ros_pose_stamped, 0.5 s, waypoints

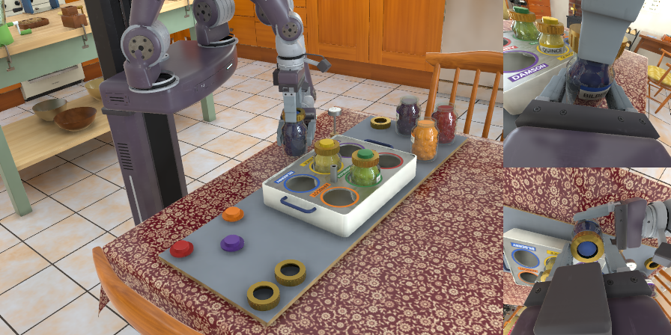R 393 -66 153, -1 -1 -100, -11 99 -1, 58. L 393 -72 77, 17 -97 -17, -98 -18 0, 69. Base. Camera 796 -1200 660, -38 79 -48, 92 38 -10
right_pose: {position: {x: 0.3927, y: -0.0657, z: 0.1530}, orientation: {x: 0.057, y: -0.998, z: 0.004, w: 0.003}}
right_gripper: {position: 0.0582}
left_pose: {position: {x: 0.3926, y: -0.0722, z: 0.0770}, orientation: {x: 0.586, y: -0.492, z: 0.494, w: 0.412}}
left_gripper: {position: 0.0695}
base: {forward: 0.0000, left: 0.0000, turn_left: 0.000}

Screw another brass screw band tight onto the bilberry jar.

right_pose: {position: {x: 0.3928, y: -0.0656, z: 0.1527}, orientation: {x: 0.057, y: -0.998, z: 0.003, w: 0.002}}
right_gripper: {position: 0.0478}
left_pose: {position: {x: 0.3925, y: -0.0722, z: 0.0778}, orientation: {x: 0.586, y: -0.492, z: 0.495, w: 0.412}}
left_gripper: {position: 0.0576}
base: {forward: 0.0000, left: -0.0001, turn_left: 0.000}
